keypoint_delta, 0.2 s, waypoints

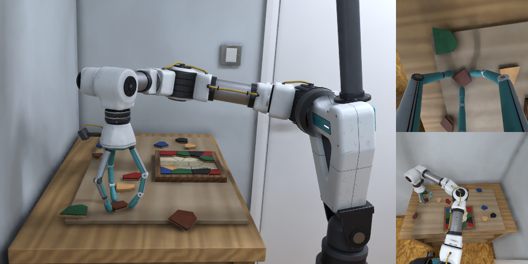R -176 447 1002, 1 100 0, 53 0 85, 49, tips 0 -31 200, 26 15 199, -27 16 200. Base. Camera 476, 1 25 97, 100 -4 0

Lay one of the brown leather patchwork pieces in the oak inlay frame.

R500501500504501505497501494t500504500i497498500m504497500 B500501500
